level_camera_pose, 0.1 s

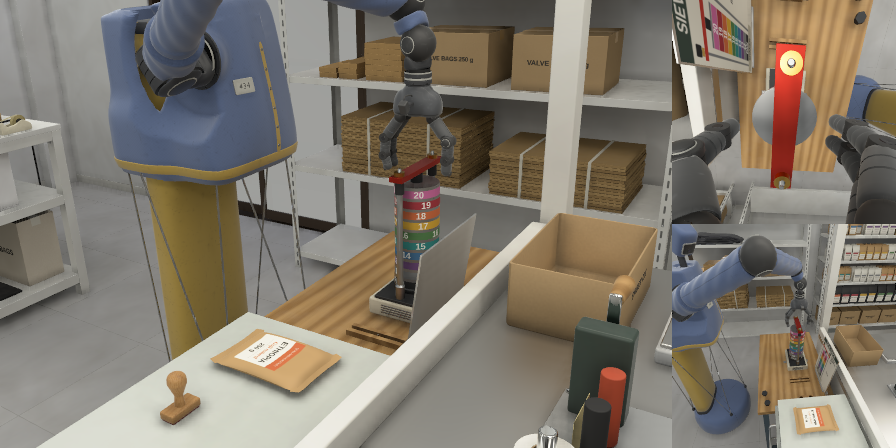R 167 438 1503, 0 100 0, -83 0 55, 117, tips 0 -71 177, 15 69 179, -15 69 178. Base. Camera 1556, -1 36 93, 100 4 0
R542609626500600500417500555117t500500500i500500500m500500500 B500500500

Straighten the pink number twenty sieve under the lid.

R542602626499600500417500555118
